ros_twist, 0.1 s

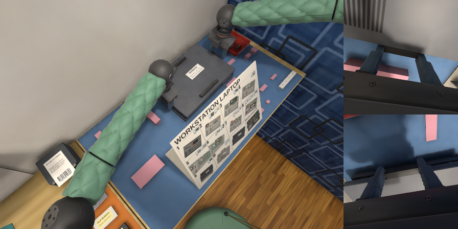R 732 -640 53, 0 1 -100, -100 -3 0, 59. L 725 -264 52, 0 0 -100, -100 -3 0, 59. Base. Camera 401 -6 793, 31 -29 -90, -71 -70 -2

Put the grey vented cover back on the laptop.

right_twist: {linear: {x: -0.007, y: 0.018, z: 0.008}, angular: {x: 0.00, y: 0.00, z: 0.00}}
right_gripper: {position: 0.047}
left_twist: {linear: {x: 0.012, y: 0.012, z: 0.004}, angular: {x: -0.05, y: -0.01, z: -0.11}}
left_gripper: {position: 0.047}
cmd_vel: {linear: {x: 0.000, y: 0.000}, angular: {z: 0.00}}
